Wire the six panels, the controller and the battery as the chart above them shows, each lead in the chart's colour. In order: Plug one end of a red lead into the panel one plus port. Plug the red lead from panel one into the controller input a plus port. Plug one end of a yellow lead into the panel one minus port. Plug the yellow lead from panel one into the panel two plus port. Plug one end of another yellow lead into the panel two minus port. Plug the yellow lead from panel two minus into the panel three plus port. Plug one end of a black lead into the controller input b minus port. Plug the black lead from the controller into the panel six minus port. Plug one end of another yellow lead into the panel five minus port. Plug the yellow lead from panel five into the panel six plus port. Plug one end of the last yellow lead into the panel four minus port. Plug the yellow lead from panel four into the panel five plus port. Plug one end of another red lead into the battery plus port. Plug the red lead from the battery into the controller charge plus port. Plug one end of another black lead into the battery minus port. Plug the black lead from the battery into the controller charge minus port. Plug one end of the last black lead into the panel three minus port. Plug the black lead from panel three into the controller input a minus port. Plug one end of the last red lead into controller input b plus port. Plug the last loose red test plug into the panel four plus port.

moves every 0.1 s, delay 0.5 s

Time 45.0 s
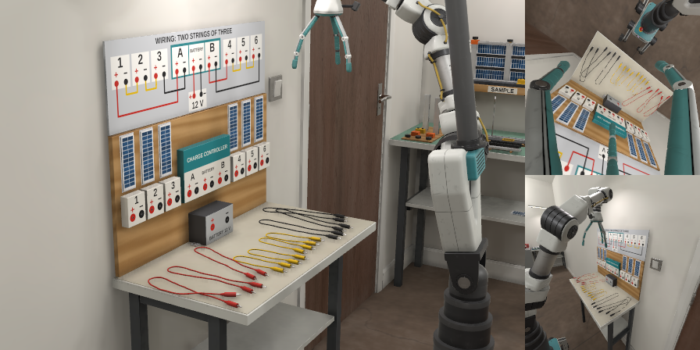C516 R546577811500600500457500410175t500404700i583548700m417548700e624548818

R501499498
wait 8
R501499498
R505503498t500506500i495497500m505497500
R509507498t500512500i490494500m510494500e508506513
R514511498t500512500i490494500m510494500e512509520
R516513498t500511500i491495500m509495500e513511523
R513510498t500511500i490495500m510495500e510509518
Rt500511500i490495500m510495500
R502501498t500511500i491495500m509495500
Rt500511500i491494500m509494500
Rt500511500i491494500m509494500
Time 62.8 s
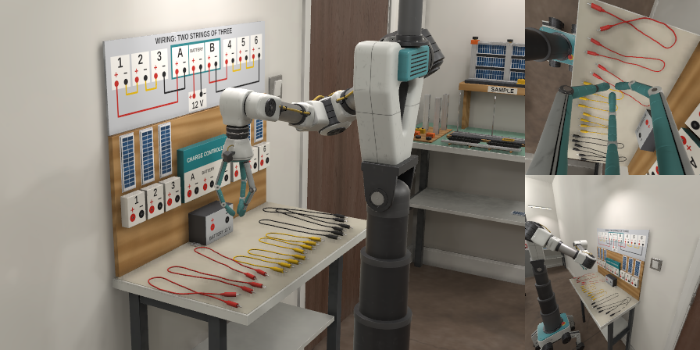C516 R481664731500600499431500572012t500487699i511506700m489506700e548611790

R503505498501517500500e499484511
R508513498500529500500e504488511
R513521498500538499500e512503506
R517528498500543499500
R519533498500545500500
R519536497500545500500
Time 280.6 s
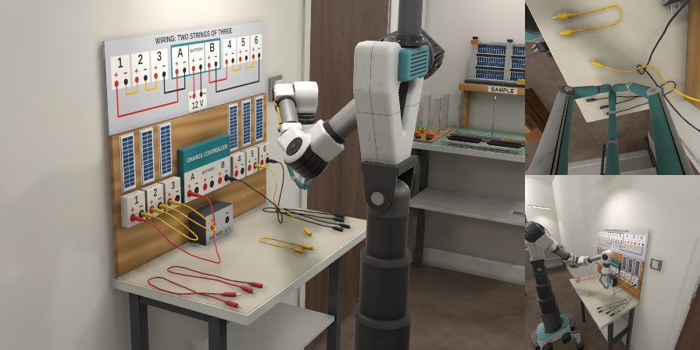C516 R532674822500600500484500599001t500492697i506503697m494503697e527627735

R505517489500538500500e513512490
R504515492500529500500e512511493
R503513494500520500500e510509496
R502510496500512500500e507506498
hold
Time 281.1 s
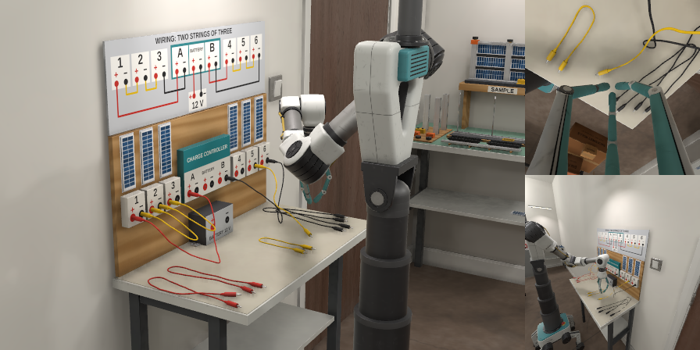C516 R537683814500600499549500587012t500487699i511506700m489506699e527629726

hold
hold
R500500499
R496507500501504500500
R491515501501509500500e503503500
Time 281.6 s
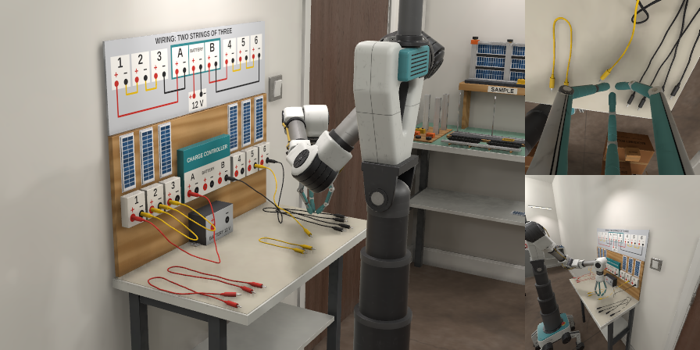C516 R539690811500600499579500561012t500487699i511506700m489506699e532633722

R488521501501513500500e504503499
R487522502501514500500e504503500
R489523502501512501500e504503501
R491522501501509501500e508506501
R496518500e511509502
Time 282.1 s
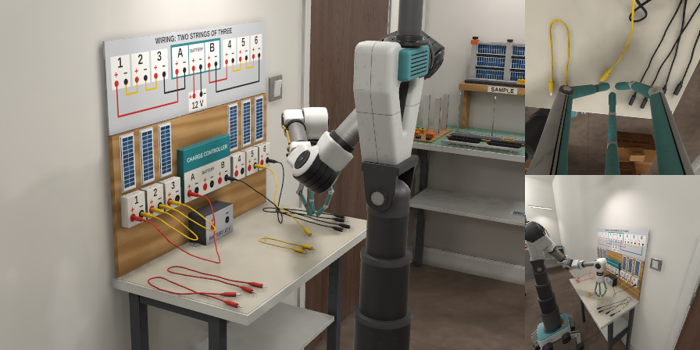C516 R537693811500600500583500556012t500487699i511506700m489506699e532633722

R498512499e512509502
R500508499e512509502
R500506499e512508503
R500506499e511508503
R501506499e511508503
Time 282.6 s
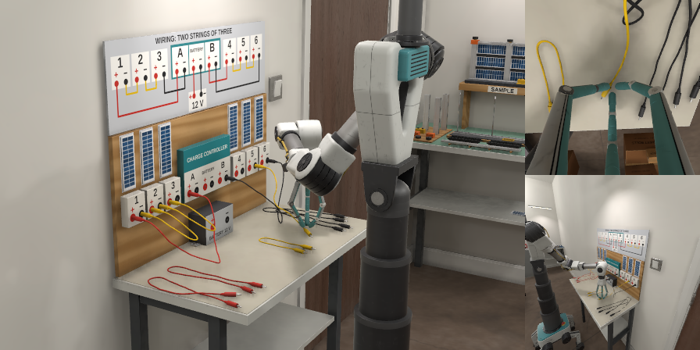C516 R533702812500600500591500542012t500487699i511506700m489506699e534634722

R500504498e508506502
Ri497498500m502498500
Ri496498500m504497500
R500500499e506504503
Ri495497500m504497500e506504503
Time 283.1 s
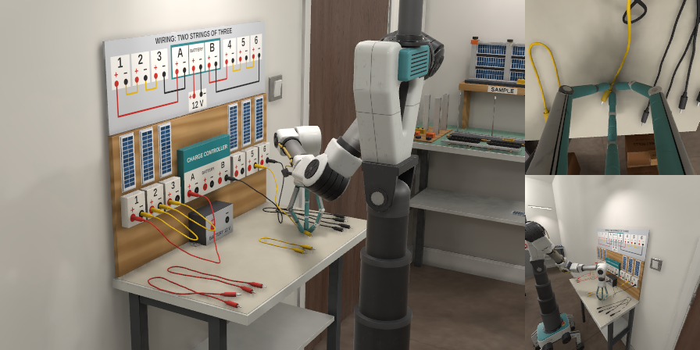C516 R533706813500600501591500541013t500487699i511506700m489507699e540639722

R500500499i496497500m504496500
Ri496497500m505496500
Ri496498500
R500500499500500500500t500501500i499500500m506496499
Rm507496499
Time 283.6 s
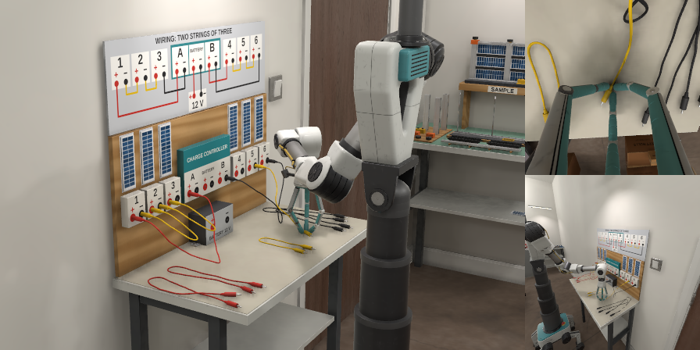C516 R533706812500600501591500541010t500486699i507504700m490507700e541640722

Rt500503499i497498498m504497498
Rt500507497i491495496m509494496
Rt500510497i488493495m512492495
R500498499t500509497m512492495
R500495499m511493495
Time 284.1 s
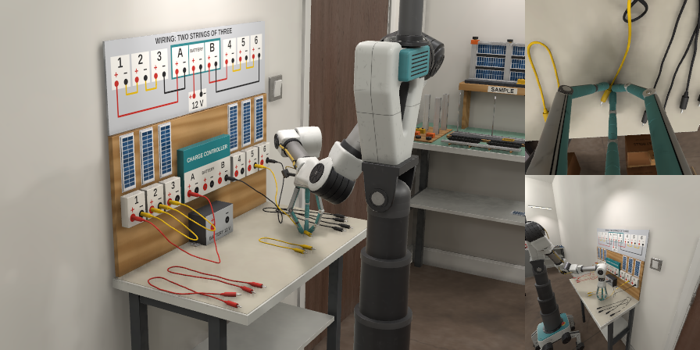C516 R533706812500600500591500541006t500485700i504503700m492505700e542640722

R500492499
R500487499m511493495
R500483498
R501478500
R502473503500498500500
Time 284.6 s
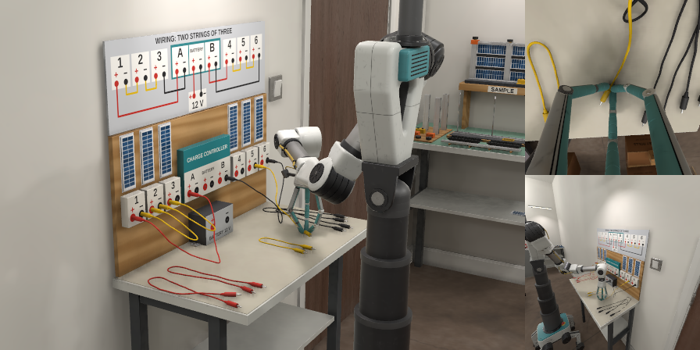C516 R533706812500600500591500541003t500487699i502502699m494505700e542640722

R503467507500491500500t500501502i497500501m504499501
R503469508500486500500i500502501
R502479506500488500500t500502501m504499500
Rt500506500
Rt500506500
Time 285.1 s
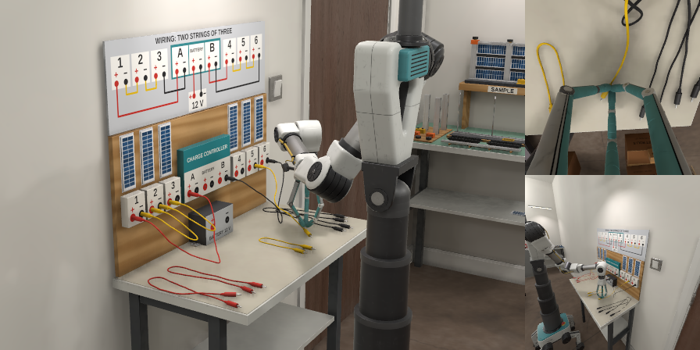C516 R533700813500600501591500541000t500491698i502500699m494502699e541639722

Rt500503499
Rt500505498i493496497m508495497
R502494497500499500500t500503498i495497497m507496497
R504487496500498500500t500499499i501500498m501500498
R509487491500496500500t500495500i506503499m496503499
